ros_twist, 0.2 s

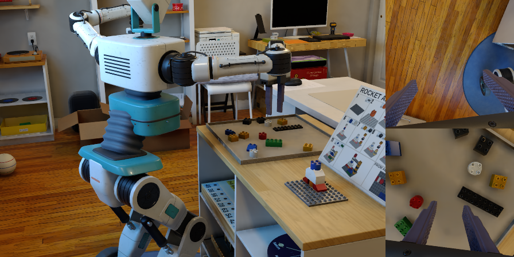R 519 -252 103, -1 -1 -100, 99 -12 -1, 50. L 383 503 239, 0 0 -100, 0 -100 0, 128. Base. Camera -940 -1389 640, 63 71 -32, 74 -67 -3

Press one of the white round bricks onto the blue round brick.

right_twist: {linear: {x: 0.156, y: 0.206, z: -0.042}, angular: {x: 0.03, y: 0.00, z: 0.12}}
right_gripper: {position: 0.050}
left_twist: {linear: {x: 0.000, y: 0.000, z: 0.000}, angular: {x: 0.00, y: 0.00, z: 0.00}}
left_gripper: {position: 0.128}
cmd_vel: {linear: {x: 0.000, y: 0.000}, angular: {z: 0.00}}
